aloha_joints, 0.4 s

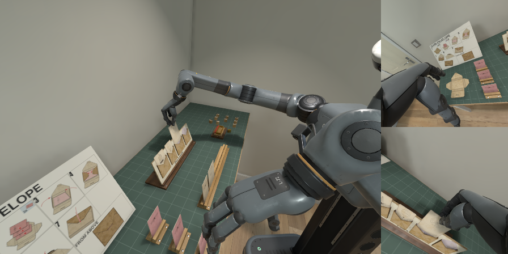R joints 63 64 -39 62 -116 84 -148, 680 -365 197, -18 11 -98, 89 -41 -21, 0, tips 16 42 123, 24 54 125, 6 54 124, -13 42 57. L joints 46 73 -11 123 71 -98 47, 544 269 336, 0 0 -100, -100 0 0, 96, tips 17 13 122, 29 -106 123, 6 -107 125, -18 -107 121. Torso joints 594. Base. Camera 661 456 644, -8 -87 -49, -100 7 4
[0.802, 1.268, -0.200, 2.145, 1.235, -1.715, 0.825, 1.00, 0.017, 0.013, 0.122, 0.029, -0.106, 0.123, 0.006, -0.107, 0.125, -0.018, -0.107, 0.121, 1.106, 1.116, -0.673, 1.079, -2.023, 1.461, -2.592, 0.00, 0.016, 0.042, 0.123, 0.024, 0.054, 0.125, 0.006, 0.054, 0.124, -0.013, 0.042, 0.057, 0.594, 0.000, 0.000, 0.000]

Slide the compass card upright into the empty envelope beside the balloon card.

[0.801, 1.268, -0.198, 2.146, 1.236, -1.715, 0.826, 1.00, 0.017, 0.013, 0.122, 0.029, -0.106, 0.123, 0.006, -0.107, 0.125, -0.018, -0.107, 0.121, 1.037, 1.119, -0.685, 1.117, -2.001, 1.435, -2.561, 0.00, 0.021, 0.071, 0.109, 0.023, 0.038, 0.117, 0.006, 0.042, 0.117, -0.013, 0.041, 0.057, 0.594, 0.000, 0.000, 0.001]
